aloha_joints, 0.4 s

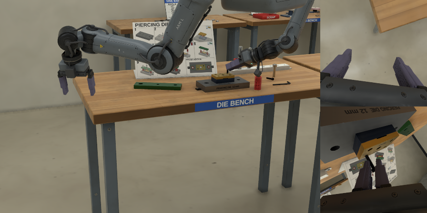R joints 14 80 -93 107 50 -9 89, 360 -417 93, 87 16 -47, 3 93 36, 13. L joints 25 -2 14 79 36 -102 72, 559 318 117, 11 -22 -97, -88 -48 1, 94. Torso joints 610. Base. Camera -628 1274 566, 61 -73 -32, -77 -64 -1
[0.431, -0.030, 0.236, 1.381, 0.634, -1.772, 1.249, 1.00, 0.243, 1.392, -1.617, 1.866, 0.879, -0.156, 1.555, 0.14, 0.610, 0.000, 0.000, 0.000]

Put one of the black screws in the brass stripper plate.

[0.431, -0.030, 0.236, 1.381, 0.634, -1.771, 1.249, 1.00, 0.257, 1.398, -1.609, 1.871, 0.816, -0.184, 1.564, 0.00, 0.611, 0.000, 0.000, 0.000]
